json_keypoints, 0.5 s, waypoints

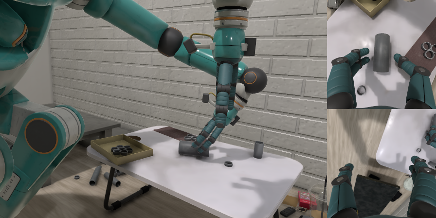R 557 106 459, 0 0 -100, 0 100 0, 126, tips 0 -75 146, 12 74 147, -12 74 147. L 489 350 304, -58 -5 -82, -9 100 0, 55, tips 0 37 146, 12 -35 146, -12 -35 146. Camera 572 -382 560, -26 94 -21, 96 27 3
{"right": {"points": [557.5, 106.0, 579.3, 557.4, 32.9, 459.3, 557.6, 179.0, 459.3], "thumb": [0.0, -74.9, 145.6], "index": [11.5, 73.6, 146.7], "middle": [-11.5, 73.6, 146.7]}, "left": {"points": [558.1, 356.6, 401.6, 485.7, 387.7, 303.7, 492.4, 313.0, 303.7], "thumb": [0.0, 36.9, 145.6], "index": [11.5, -35.1, 146.2], "middle": [-11.5, -35.4, 146.3]}}

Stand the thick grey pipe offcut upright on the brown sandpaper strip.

{"right": {"points": [557.4, 106.1, 579.3, 557.3, 33.0, 459.3, 557.4, 179.1, 459.3]}, "left": {"points": [554.7, 354.3, 385.4, 482.4, 384.4, 287.9, 488.1, 314.1, 287.5], "thumb": [0.0, 32.9, 145.6], "index": [11.5, -31.1, 146.2], "middle": [-11.5, -31.4, 146.3]}}
